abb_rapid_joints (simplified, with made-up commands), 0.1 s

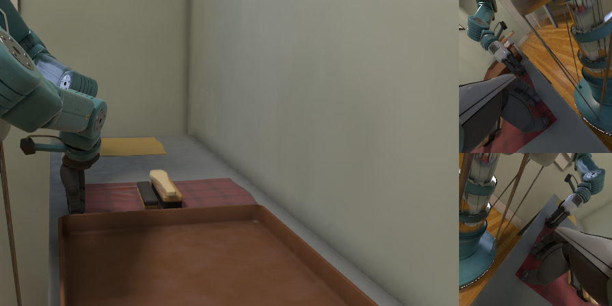R joints 36 47 -80 116 57 -43 -28, 265 -95 15, 1 0 -100, 1 100 0, 37, tips 14 19 125, 21 70 125, 4 70 125. L joints 30 49 -71 115 61 -46 -36, 265 108 15, 0 -1 -100, 0 100 -1, 35, tips 15 -20 124, 21 -70 125, 4 -70 125. Torso joints 381. Base. Camera 261 -1173 353, 26 94 -21, 97 -26 3
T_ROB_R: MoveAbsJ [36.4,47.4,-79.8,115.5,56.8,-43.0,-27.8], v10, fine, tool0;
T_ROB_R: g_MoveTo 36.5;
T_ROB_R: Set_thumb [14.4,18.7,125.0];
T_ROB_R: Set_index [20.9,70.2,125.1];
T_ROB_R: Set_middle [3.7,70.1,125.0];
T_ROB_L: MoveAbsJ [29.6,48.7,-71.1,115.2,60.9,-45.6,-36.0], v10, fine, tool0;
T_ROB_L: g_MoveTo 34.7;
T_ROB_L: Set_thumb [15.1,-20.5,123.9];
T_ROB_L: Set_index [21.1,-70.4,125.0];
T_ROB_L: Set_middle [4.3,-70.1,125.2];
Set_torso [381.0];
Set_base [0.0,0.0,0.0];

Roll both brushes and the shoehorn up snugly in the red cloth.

T_ROB_R: MoveAbsJ [36.1,46.6,-79.9,114.5,56.9,-42.3,-28.2], v40, fine, tool0;
T_ROB_R: g_MoveTo 30.3;
T_ROB_R: Set_thumb [15.5,20.8,123.9];
T_ROB_R: Set_index [20.9,66.1,125.1];
T_ROB_R: Set_middle [3.7,66.0,125.1];
T_ROB_L: MoveAbsJ [29.5,47.8,-71.3,114.4,60.6,-45.4,-35.9], v40, fine, tool0;
T_ROB_L: g_MoveTo 28.0;
T_ROB_L: Set_thumb [15.3,-23.5,123.8];
T_ROB_L: Set_index [21.1,-66.8,125.6];
T_ROB_L: Set_middle [4.3,-65.0,125.2];
Set_torso [380.2];
